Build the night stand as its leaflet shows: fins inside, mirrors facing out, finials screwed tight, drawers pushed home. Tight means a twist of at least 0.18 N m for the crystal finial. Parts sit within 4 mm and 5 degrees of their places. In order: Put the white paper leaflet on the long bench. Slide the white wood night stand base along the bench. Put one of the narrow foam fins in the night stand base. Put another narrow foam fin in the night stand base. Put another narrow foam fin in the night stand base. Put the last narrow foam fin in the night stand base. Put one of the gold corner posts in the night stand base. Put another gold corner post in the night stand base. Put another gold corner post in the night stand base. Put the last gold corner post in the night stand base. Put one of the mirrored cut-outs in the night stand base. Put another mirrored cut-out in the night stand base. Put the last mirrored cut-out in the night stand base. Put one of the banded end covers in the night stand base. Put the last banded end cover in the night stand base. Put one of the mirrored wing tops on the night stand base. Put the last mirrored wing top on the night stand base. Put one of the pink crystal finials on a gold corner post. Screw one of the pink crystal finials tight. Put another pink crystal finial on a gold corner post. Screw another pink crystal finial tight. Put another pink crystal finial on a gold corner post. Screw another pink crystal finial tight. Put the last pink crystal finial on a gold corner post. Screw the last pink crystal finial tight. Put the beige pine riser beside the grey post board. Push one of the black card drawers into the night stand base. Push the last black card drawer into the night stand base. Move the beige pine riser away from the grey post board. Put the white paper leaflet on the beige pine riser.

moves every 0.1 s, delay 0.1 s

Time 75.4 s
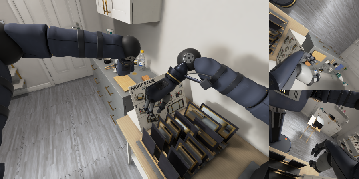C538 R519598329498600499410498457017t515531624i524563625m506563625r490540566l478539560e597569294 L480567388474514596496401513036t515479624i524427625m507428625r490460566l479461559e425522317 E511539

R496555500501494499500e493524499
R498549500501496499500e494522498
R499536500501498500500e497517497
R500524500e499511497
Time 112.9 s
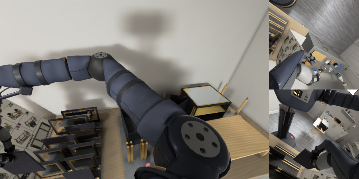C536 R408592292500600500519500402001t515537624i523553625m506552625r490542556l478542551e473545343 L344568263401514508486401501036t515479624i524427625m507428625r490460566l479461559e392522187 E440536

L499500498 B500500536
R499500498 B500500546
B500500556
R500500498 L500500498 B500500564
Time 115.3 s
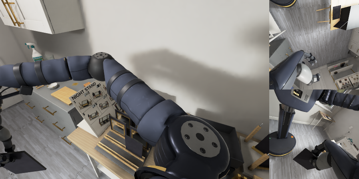C536 R409592293500600500519500402001t515537624i524553625m506552625r490543556l478542551e471545345 L344569264401514508486401501036t515479624i524427625m507428625r490460566l479461559e390522189 E440536

B436500500
B433500500
B432500499
B432500499
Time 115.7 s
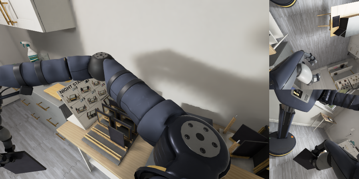C536 R409592293500600500519500402001t515537624i524553625m506552625r490543556l478542551e470545345 L344568264401514508486401501036t515479624i524427625m507428625r490460566l479461559e389522189 E440536

B434500499
B438500500
B443500500
B450500500
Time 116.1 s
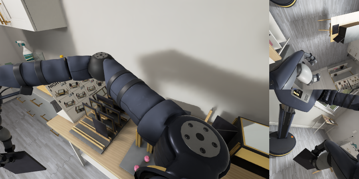C536 R408592293500600500519500402001t515537624i524553625m506552625r490543556l478542551e473545344 L344568264401513508487401501036t515479624i524427625m507428625r490460566l479461559e392522188 E440536

B458500499
B467500499
B477500500
B488500500
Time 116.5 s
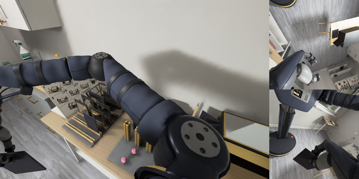C536 R408592293499600500519501402001t515537624i524553625m506552625r490543556l478542551e472545344 L343568264401513508487401501036t515479624i524427625m507428625r490460566l479461559e391522188 E440536

B496500499
B500500494
B501500487
B501500479
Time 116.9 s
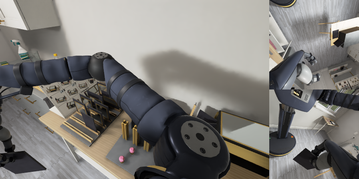C536 R409592293500600500519500402001t515537624i524553625m506552625r490543556l478542551e474545344 L344569264401514508486401501036t515479624i524427625m507428625r490460566l479461559e393522187 E440536

L503499501 B500500473
B500500466
R501500501 L501500501 B500500460
B500500454
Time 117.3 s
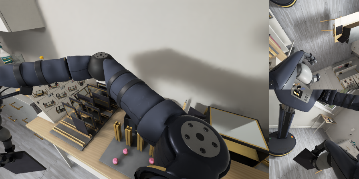C536 R408592293500600500519500402001t515537624i524553625m506552625r490543556l478542551e473545344 L344568264401514508486401501036t515479624i524427625m507428625r490460566l479461559e392522188 E440536

L500500502 B500500449
B500500443
B500500438
B500500433
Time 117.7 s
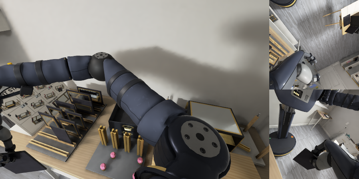C536 R409592293500600500519500402001t515537624i524553625m506552625r490543556l478542551e473545344 L344568264401514508486401501036t515479624i524427625m507428625r490460566l479461559e392522188 E440536

B500500429
R501500500 B500500426
B500500423
B500500420
